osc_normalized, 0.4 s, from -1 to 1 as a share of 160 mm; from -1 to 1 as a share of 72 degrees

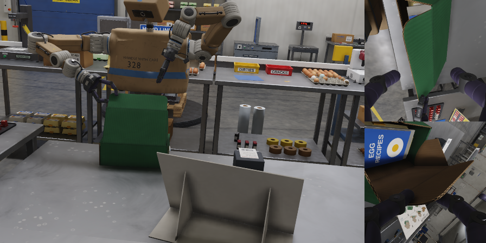R 394 -105 272, 22 86 -45, -39 51 77, 25, tips 0 -22 147, 0 19 146. L 383 99 362, 18 -35 -92, 98 2 18, 64, tips 0 40 146, 0 -40 146. Base. Camera 2029 283 693, -95 -4 -30, -6 100 6

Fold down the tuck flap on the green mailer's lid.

[-0.076, 0.000, -0.209, 0.008, -0.444, 0.004, 0.84, 0.000, 0.013, -0.007, 0.000, 0.000, 0.000, 0.000, -0.001, 0.000, 0.000, 0.000, 0.000, -0.02, 0.000, 0.000, 0.000, 0.000, 0.000, 0.000, 0.000, 0.000, 0.000]
